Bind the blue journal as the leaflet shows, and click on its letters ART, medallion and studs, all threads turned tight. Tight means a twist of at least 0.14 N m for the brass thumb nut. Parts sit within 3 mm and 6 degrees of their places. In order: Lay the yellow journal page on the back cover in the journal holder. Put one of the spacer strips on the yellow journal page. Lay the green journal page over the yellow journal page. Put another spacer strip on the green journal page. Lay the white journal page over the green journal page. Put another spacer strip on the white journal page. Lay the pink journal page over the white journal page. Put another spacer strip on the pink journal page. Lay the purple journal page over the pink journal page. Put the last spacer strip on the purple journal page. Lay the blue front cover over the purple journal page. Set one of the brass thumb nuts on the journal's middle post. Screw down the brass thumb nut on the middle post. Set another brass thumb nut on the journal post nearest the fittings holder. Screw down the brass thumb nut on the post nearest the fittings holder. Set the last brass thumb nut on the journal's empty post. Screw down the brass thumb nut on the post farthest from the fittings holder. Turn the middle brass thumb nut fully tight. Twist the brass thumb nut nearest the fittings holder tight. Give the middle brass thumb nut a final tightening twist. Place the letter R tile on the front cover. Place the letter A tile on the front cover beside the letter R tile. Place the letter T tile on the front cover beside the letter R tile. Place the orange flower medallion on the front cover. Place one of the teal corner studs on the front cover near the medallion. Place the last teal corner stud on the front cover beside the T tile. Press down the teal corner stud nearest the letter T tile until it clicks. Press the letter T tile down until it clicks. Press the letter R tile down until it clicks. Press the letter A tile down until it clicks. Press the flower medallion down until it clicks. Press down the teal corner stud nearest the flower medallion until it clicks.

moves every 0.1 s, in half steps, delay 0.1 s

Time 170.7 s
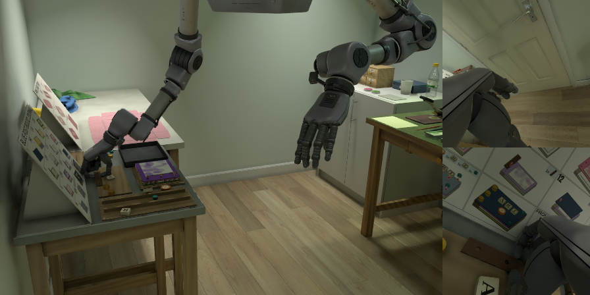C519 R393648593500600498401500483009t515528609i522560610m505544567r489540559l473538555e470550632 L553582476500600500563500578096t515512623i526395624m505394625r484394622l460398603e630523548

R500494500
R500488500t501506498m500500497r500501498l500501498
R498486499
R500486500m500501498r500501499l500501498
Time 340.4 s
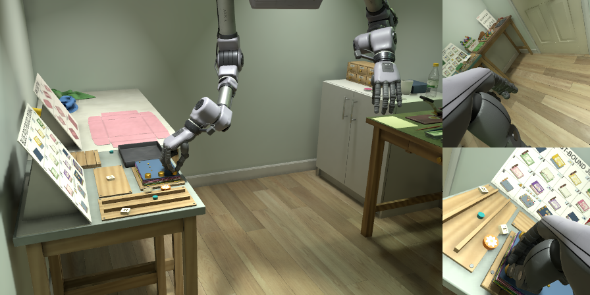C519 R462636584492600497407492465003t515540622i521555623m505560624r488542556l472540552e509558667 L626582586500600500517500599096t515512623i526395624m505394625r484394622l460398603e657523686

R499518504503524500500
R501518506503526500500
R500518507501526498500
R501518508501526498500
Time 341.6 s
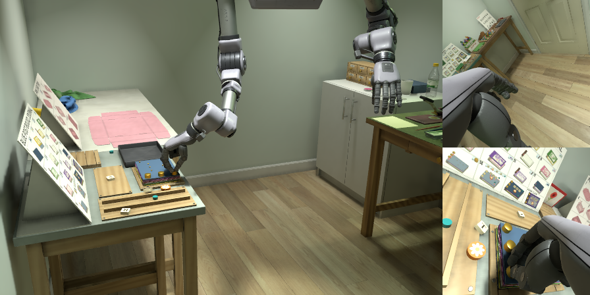C519 R461636583491600501402491520001t510541621i521552623m505561624r488542556l472540552e511559650 L625582586500600500517500599096t515512623i526395624m505394625r484394622l460398603e658523686

R505518513501520498500
R505518513501514498500
R505518513502512497500
R505518513501510496500
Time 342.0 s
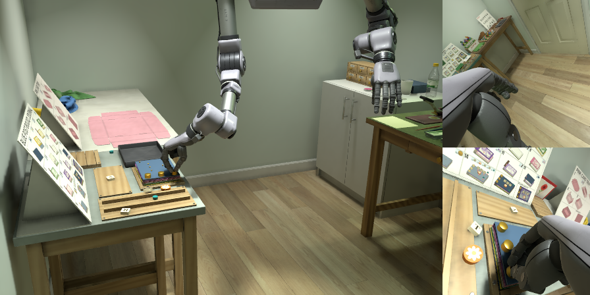C519 R461636583491600503405491530001t510541621i521552623m505561624r488542556l472540552e510559647 L625582586500600500517500599096t515512623i526395624m505394625r484394622l460398603e658523686

R507518515500510497500
R507518515501510498500
R508518513502510497500
R508518513502510497500
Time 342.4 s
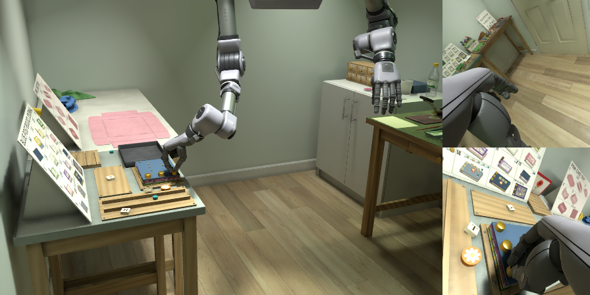C519 R461636583491600503407491537001t510541621i521552622m505561624r488542556l472540552e510559645 L625582586500600500517500599096t515512623i526395624m505394625r484394622l460398603e658523686

R507518515500512497500
R507518515500512497500t513541470r500501500l500501499
R508518513502510497500
R508518513502510497500
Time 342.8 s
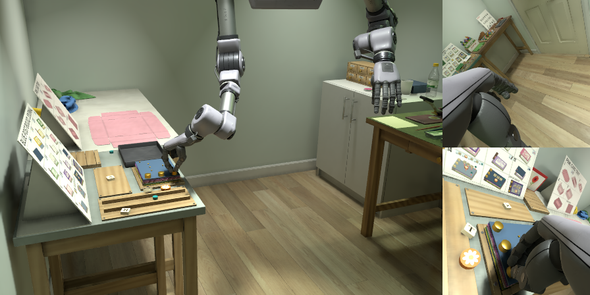C519 R461636583491600504410491542000t509541621i521552622m505562624r488543556l472540551e509558643 L625582586500600500517500599096t515512623i526395624m505394625r484394622l460398603e658523686

R510518514500510497500
R508518516500512497500
R510518514501512496500
R510518514502510497500
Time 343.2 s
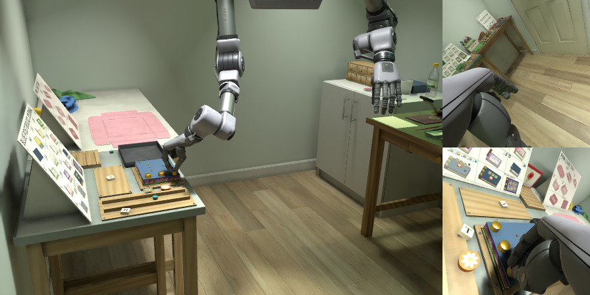C519 R460636583492600504413491548000t508541621i521551622m505562624r488543556l472540551e509558641 L625582586500600500517500599096t515512623i526395624m505394625r484394622l460398603e658523686

R510518514502510497500
R508516516501512496500
R508516516500518497500
R510516514500524497500
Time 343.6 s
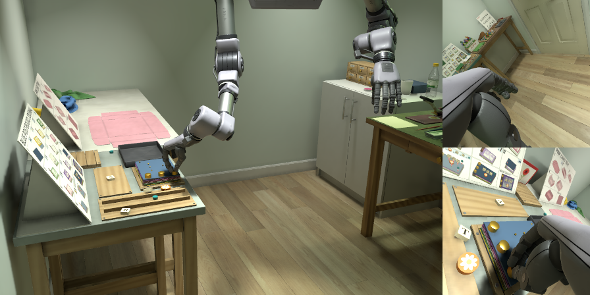C519 R460636583492600504417491555000t508541621i521550622m505562624r488543556l472540551e508558639 L625582586500600500517500599096t515512623i526395624m505394625r484394622l460398603e658523686

R510516514501520496500
R508518516502514497500t514540471i500497498
R508518516502512497500
R508518516501510496500
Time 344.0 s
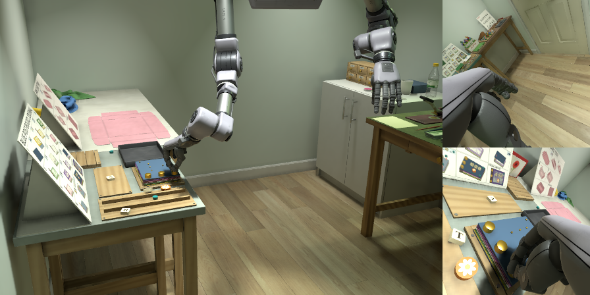C519 R460636583493600506424491564000t507543620i520538615m505563624r488543556l472540551e507557635 L625581586500600500517500599096t515512623i526395624m505394625r484394622l460398603e658523686

R510518517500510497500
R511518515500510497500
R511518515502508497500
hold
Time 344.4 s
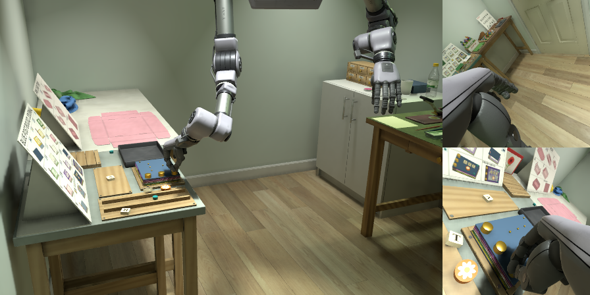C519 R460636583492600506427491567000t507543620i520538615m505563624r488543556l472540551e506557634 L625582586500600500517500599096t515512623i526395624m505394625r484394622l460398603e658523686

hold
hold
R510512517501500496500t514536476i500501501m500474487r500499501l500499501
R510506517t511520491i501511506m500485494r500498504l500498504
R510502517500500497500t506494502i502523509m500498500r500496507l500499505
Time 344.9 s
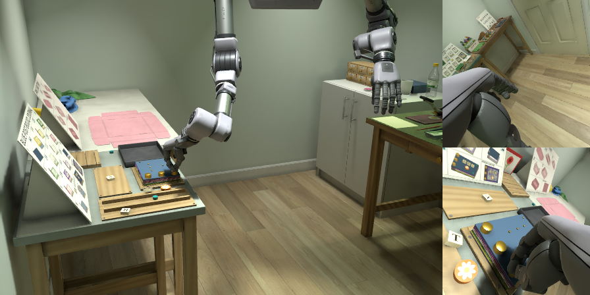C519 R460636583493600506426491567000t508542620i520539616m505563624r488543556l472540551e506557634 L625582586500600500517500599096t515512623i526395624m505394625r484394622l460398603e658523686

R508500513t505485504i502526509m500503501r500499506l500498507
R503494510t505483504m500504501r500499506
R499490504t503488502i501516504
R499488502t501496500l500500501
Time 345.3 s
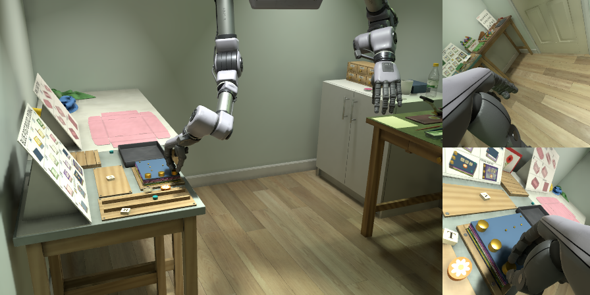C519 R462634585494600506426492567022t515529624i522565625m505566625r489540565l473538559e507558637 L626581586500600500517500599096t515512623i526395624m505394625r484394622l460398603e658523686

R500488500i500501500
Ri500499500
R500498500i500498500
hold
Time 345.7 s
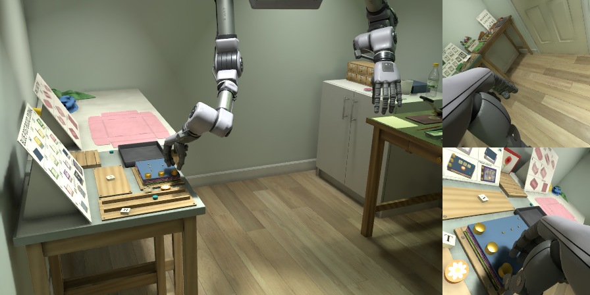C519 R462632585494600506426492567025t515527624i522567626m505567625r489540566l473538559e507558637 L626581586500600500517500599096t515512623i526395624m505394625r484394622l460398603e658523686

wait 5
R500502500
hold
hold
hold
R494492498498484496500
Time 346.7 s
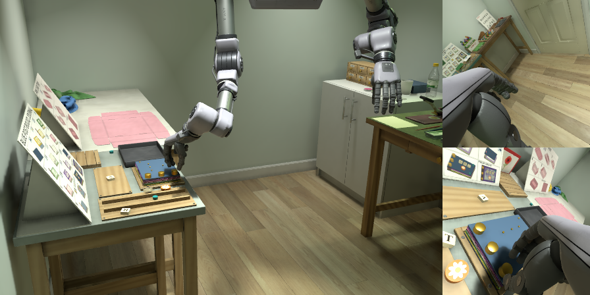C519 R462633585494600506426492567025t515527624i522566625m505567625r489540566l473538559e507558637 L626581586500600500517500599096t515512623i526395624m505394625r484394622l460398603e658523686

R488486496496468492500
R484486498496452492500
R481486496495442494500
R478490497495436497500
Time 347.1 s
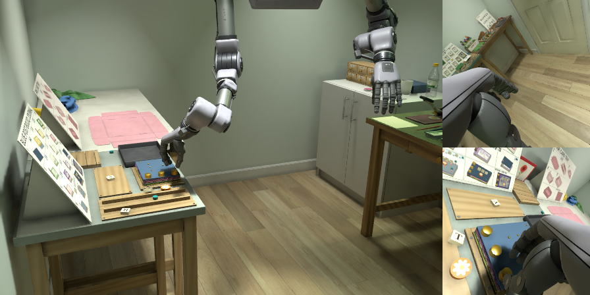C519 R459630584498600502410497544025t515527624i522566625m505567625r489540566l473538559e507559648 L626581586500600500517500599096t515512623i526395624m505394625r484394622l460398603e658523686

R479496495496438499500
R480500493496436502500
R480502493497436505500
R482508494499436509500
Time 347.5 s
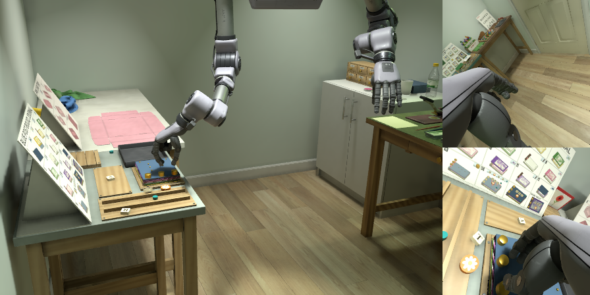C519 R455629583498600499400498498025t515527624i522566625m505567625r489540566l473538559e505559660 L626581586500600500517500599096t515512623i526395624m505394625r484394622l460398603e658523686

R483514496499442512500
R490516497499460509500
R496514499499482504500
R498508499500494500500
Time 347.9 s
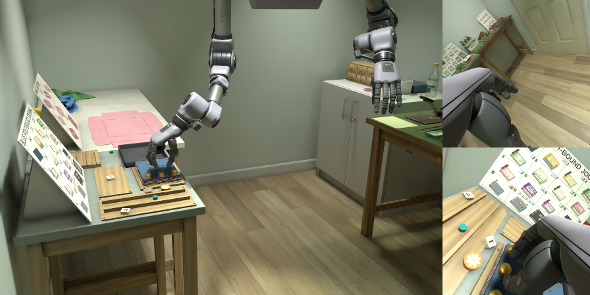C519 R451632582492600497407492463025t515527624i522566625m505567625r489540566l473538559e501558666 L626582586500600500517500599096t515512623i526395624m505394625r484394622l460398603e658523686

hold
hold
hold
R500504500
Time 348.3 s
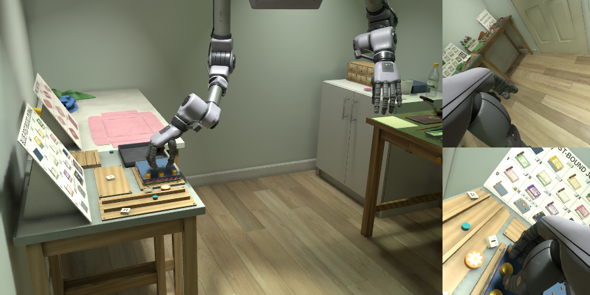C519 R451632582493600497408492462025t515527624i522566625m505567625r489540566l473538559e501558666 L626582586500600500517500599096t515512623i526395624m505394625r484394622l460398603e658523686

R500508500
R498510499499500502500
R498510499
R500512500
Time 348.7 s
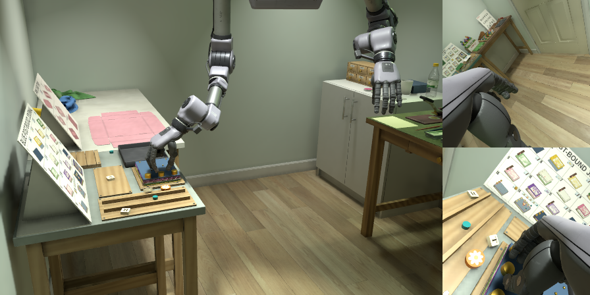C519 R451634582492600497408491462025t515527624i522566625m505567625r489540566l473538559e501558665 L626582586500600500517500599096t515512623i526395624m505394625r484394622l460398603e658523686

R500512500500502500500
R498508499
R498506499
R500502500
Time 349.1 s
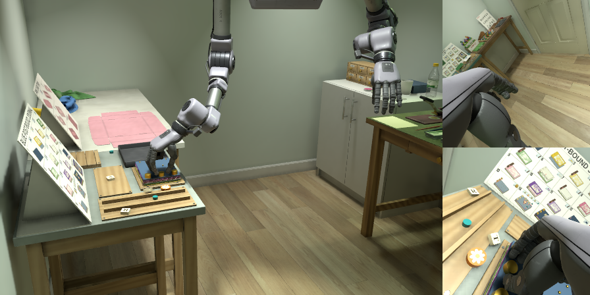C519 R451636581492600497408491463025t515527624i522566625m505567625r489540566l473538559e501559664 L626582586500600500517500599096t515512623i526395624m505394625r484394622l460398603e658523686

hold
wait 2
R501500498
R501500496i500498500m500498500
Rt500503501i499494500m500495500
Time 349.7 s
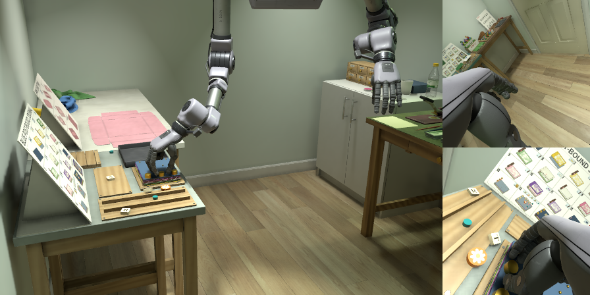C519 R451636581492600497408491463025t515527624i522566626m505566625r489540566l473538559e501559663 L626582586500600500517500599096t515512623i526395624m505394625r484394622l460398603e658523686

Rm500495500
Rt500504500i499494500m500495500
Rt500505500i500499500m500499500
Rt500505500
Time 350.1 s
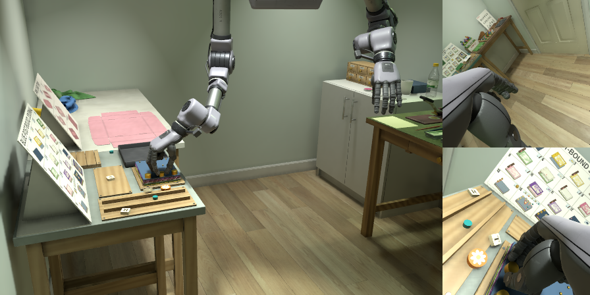C519 R451636581492600497408491463016t515530625i522561626m505562626r489540566l473538559e501559663 L626582586500600500517500599096t515512623i526395624m505394625r484394622l460398603e658523686

Rt500501499i500497499m500498499
Rt502521492i499485495m500487495r500500499l500500499
Rt505540479i498475489m500478488r500500497l500500497
Rt508550466i497470484m500473483
Rt508544470i498476487m500476485r500500497l500500498
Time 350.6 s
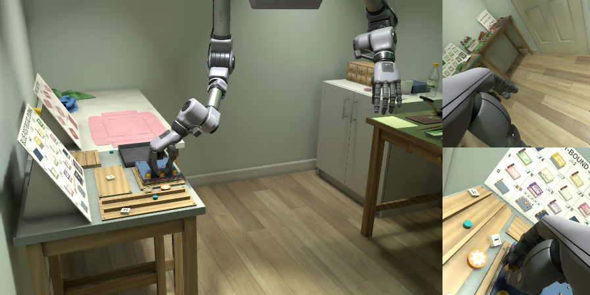C519 R451635581492600497408491463004t515538622i521555624m505559625r489540563l473538557e501559663 L626582586500600500517500599096t515512623i526395624m505394625r484394622l460398603e658523686

Rt508543471r500500497l500500498
Rt508543470m500475485l500500498
Rt509543469i498475486m500475484r500500497l500500498
hold
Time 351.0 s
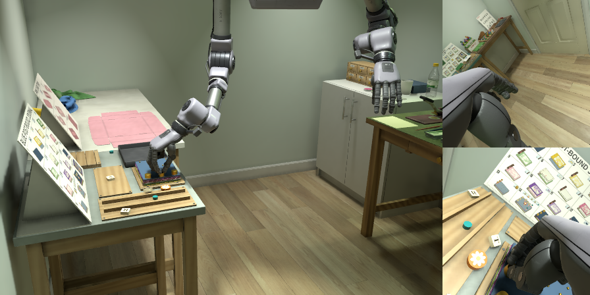C519 R451635581492600496408491463003t514539622i521554624m505559625r489540559l473538554e501559663 L626582586500600500517500599096t515512623i526395624m505394625r484394622l460398603e658523686

R500506503t509543469r500501497l500501498
R500510503
R500514503
R500516503r500501499l500501498
R500518503501502498500
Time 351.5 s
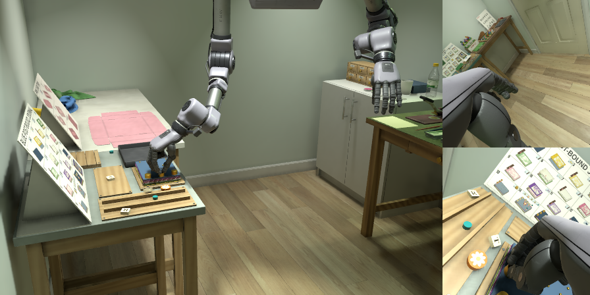C519 R451636580491600496408491463003t514539622i521554624m505559625r488541557l472539552e501559663 L626582586500600500517500599096t515512623i526395624m505394625r484394622l460398603e658523686

R500520503501510498500
R502520504501520498500r500502499l500501500
R502520504500526500500
R501520506501526498500
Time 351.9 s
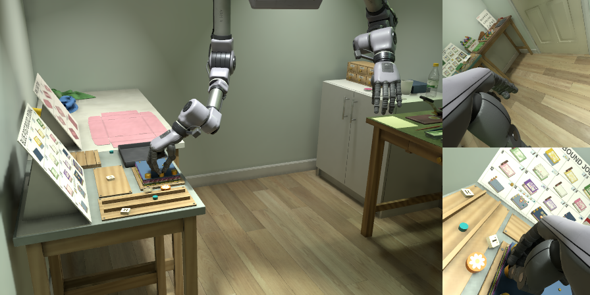C519 R451636580490599497403490477002t512539622i521553624m505559625r488543556l472540551e502559660 L626582586500600500517500599096t515512623i526395624m505394625r484394622l460398603e657523686

R501520506501526498500
R503518507501526498500
R503518507501526498500
R503520507501526498500
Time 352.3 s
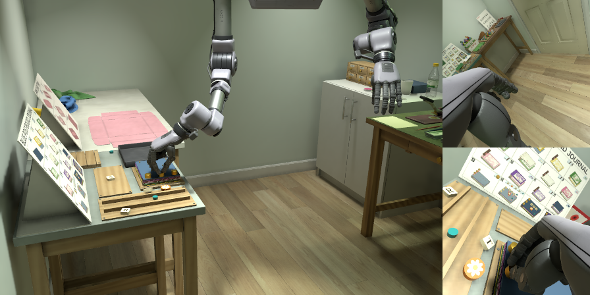C519 R451636580490600499401490496002t510539622i521552624m505559624r488543556l472540551e503559654 L625582586500600500517500599096t515512623i526395624m505394625r484394622l460398603e657523686

R503518507501526498500
R503518510501526498500
R503518510500526497500
R504518508500526497500
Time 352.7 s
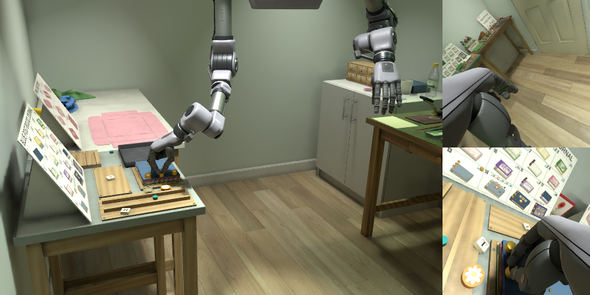C519 R450636580490600500401490512002t509539621i521552623m505559624r488543556l472540551e503559649 L625582586500600500517500599096t515512623i526395624m505394625r484394622l460398603e658523686

R506520509502528497500
R506518509502526497500
R507518510501526498500
R507518510500526497500
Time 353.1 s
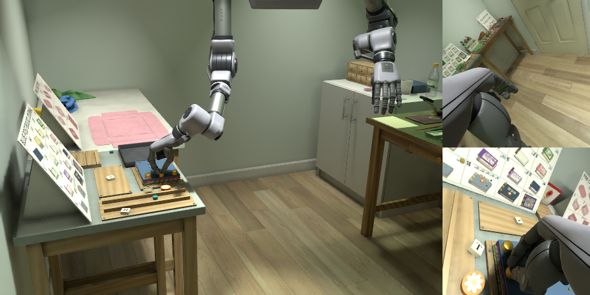C519 R450636580490600502405490531001t507539621i521551623m505559624r488543556l472540551e503559642 L625582586500600500517500599096t515512623i526395624m505394625r484394622l460398603e658523686

R507518510500516497500
hold
hold
hold
R509518511502512497500
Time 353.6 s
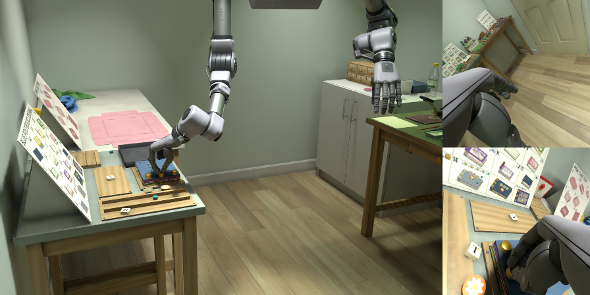C519 R450636580490600502408490537000t507540621i521551623m505559624r488543556l472540551e502558641 L625582586500600500517500599096t515512623i526395624m505394625r484394622l460398603e658523686

R509518511502522497500
R509518511500526497500
R509518511500526497500t515542471i498479488
R510518510500526497500
